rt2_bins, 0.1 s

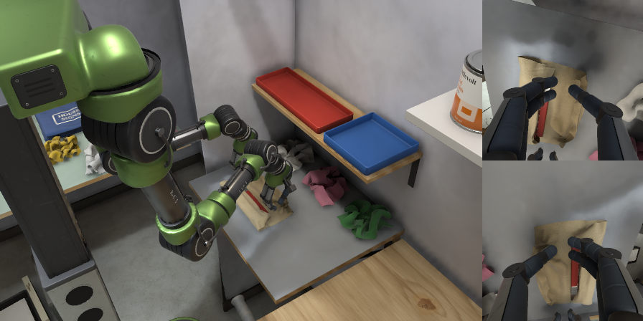R 503 -16 953, -9 0 -100, -99 -6 9, 16, tips 0 -17 145, 12 16 147, -12 16 146. L 505 182 953, -9 0 -100, 99 11 -9, 17, tips 0 18 145, 12 -16 146, -12 -16 146. Base. Camera -50 -884 1997, 35 68 -64, 86 -50 -7

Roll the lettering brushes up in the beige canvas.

0 128 127 123 128 128 128 222 128 128 128 128 128 128 128 128 128 129 127 123 128 130 128 221 128 128 128 128 128 128 128 128 128 128 128 128
